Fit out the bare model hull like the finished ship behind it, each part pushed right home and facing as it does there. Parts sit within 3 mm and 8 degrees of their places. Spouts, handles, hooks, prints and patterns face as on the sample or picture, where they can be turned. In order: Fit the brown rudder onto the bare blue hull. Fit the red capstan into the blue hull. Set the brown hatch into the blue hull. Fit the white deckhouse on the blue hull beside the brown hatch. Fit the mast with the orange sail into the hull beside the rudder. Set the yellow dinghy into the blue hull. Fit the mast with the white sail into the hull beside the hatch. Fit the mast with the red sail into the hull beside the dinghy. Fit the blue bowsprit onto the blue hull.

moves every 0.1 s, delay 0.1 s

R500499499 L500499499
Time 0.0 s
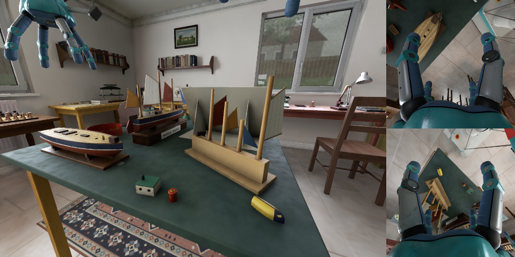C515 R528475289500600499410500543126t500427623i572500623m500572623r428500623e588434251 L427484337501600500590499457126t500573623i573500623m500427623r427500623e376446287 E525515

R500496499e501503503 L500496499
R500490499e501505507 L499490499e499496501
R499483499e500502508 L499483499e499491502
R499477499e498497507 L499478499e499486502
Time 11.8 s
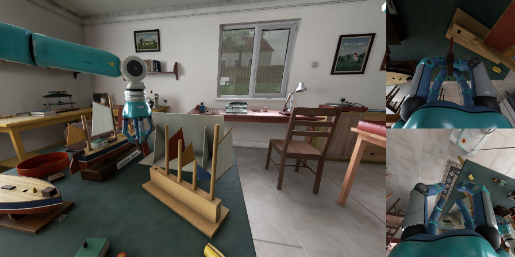C515 R560490281500600500419500559034t500476623i523500623m500523623r477500623e616451237 L460540359500600500584500554014t500512620i514500622m500485622r486500621e401477317 E525515

B472500530
R496496495 L496496496 B462500541
R498498498 B453500553
B446501563
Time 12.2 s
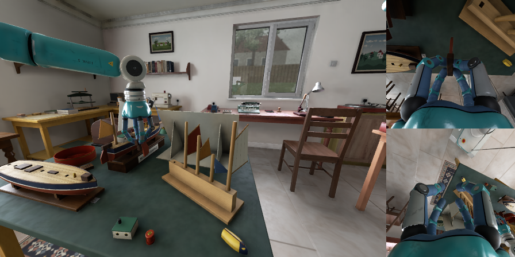C515 R560490281500600500419500559034t500476623i523500623m500523623r477500623e616450237 L460539359500600500584500554014t500512620i514500622m500485622r486500621e401477317 E525515

L499499499 B441501571
L499498498 B437501581
R498498499 L498498498 B436502586
B437502590
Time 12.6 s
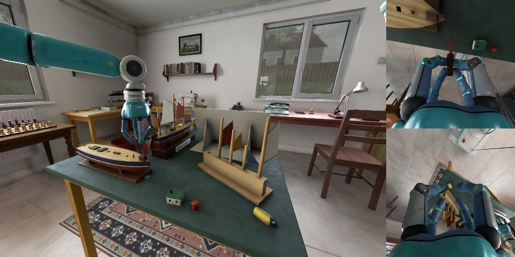C515 R560490281500600500419500559034t500476623i523500623m500523623r477500623e618451239 L460539359500600500584500554014t500512620i514500622m500485622r486500621e405477322 E525515

Lt500475481i462500463m501538463 B441503590
B447504585
B455505578
B464506569
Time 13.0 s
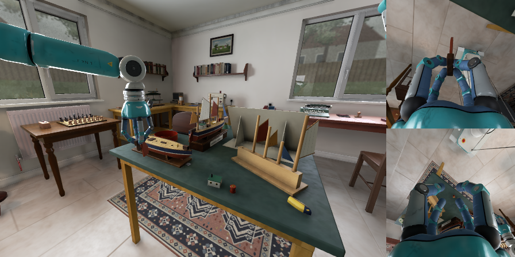C515 R559490281500600500419500559034t500476623i523500623m500523623r477500623e617451239 L459539359500600500584500554014t500512621i514500622m500485622r486500621e404477321 E525515

R501500501 B475507558
L502499501 B486507546
R502500501 B496508536
B500508533
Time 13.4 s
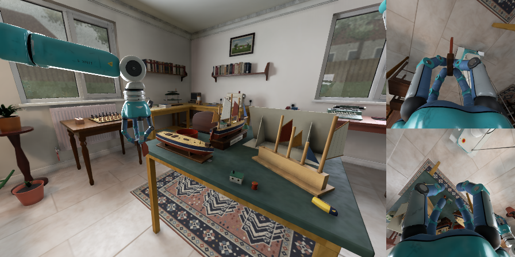C515 R559490281500600500419500559034t500476623i523500623m500523623r477500623e616451237 L460539359500600500584500554014t500512621i514500622m500485622r486500621e402477319 E525515

L501500501 B501509538
B501510550
B501512556
B501514557
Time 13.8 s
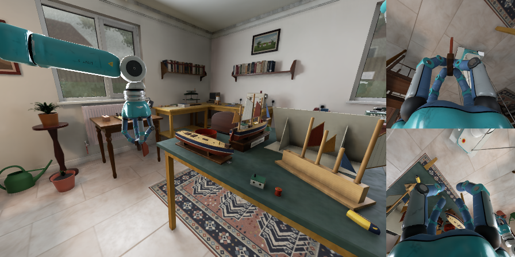C515 R560490281500600500419500559034t500476623i523500623m500523623r477500623e617451236 L460539359500600500584500554014t500512621i514500622m500485622r486500621e403477319 E525515

R500499501 B502516555
B503518544
B503520524
B505521507
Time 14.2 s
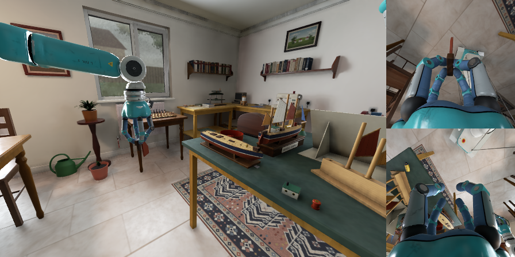C515 R559490281500600500419500559034t500476623i523500623m500523623r477500623e616451237 L460540359500600500584500554014t500512621i514500622m500485622r486500621e402477318 E525515

L501498499 B511522507
R499498498 L499498500m501539462r536499468 B520522509
B530523508
B539523516
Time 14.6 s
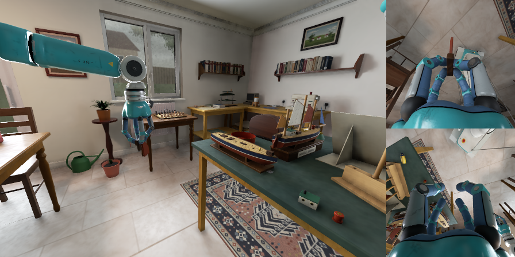C515 R560490281500600500419500559034t500476623i523500623m500523623r477500623e616451236 L460539359500600500584500554014t500512621i514500622m500485622r486500621e402477317 E525515

B548523525
B555523531
L499500501 B561524537
B566525543
